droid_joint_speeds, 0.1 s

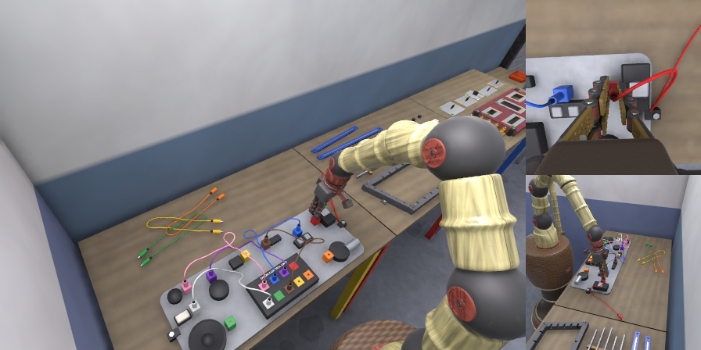R joints 11 9 32 99 6 30 -29, 579 -86 901, 17 2 -99, 23 -97 2, 12. Torso joints 176. Base. Camera 31 411 1755, 64 -31 -70, -38 -92 6

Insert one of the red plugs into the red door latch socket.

[-0.01, 0.05, 0.04, -0.01, 0.01, -0.08, 0.00, 0.95, -0.001, 0.000, 0.000, 0.00]
